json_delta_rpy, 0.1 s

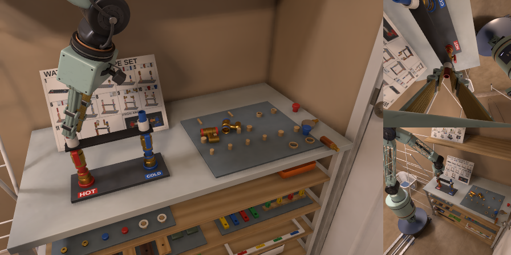R 575 60 226, -11 46 -88, -97 -22 0, 21. Base. Camera 137 -496 623, 75 35 -55, 40 -92 -4

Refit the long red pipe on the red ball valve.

{"arm": {"grip": 0.00}}
